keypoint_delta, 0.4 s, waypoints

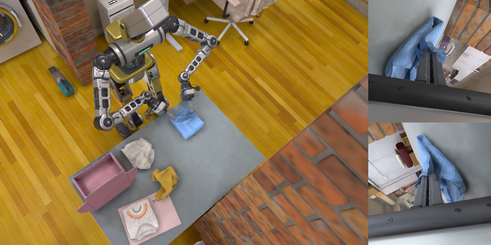R 70 1498 717, 83 32 -46, -22 94 27, 2. L 168 1497 770, 24 32 -92, 21 -94 -27, 3. Base. Camera 1546, 8 90 42, 100 -8 0

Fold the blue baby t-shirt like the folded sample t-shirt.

R499503500504454496511448487 L499504502503453494510447485 B500500500
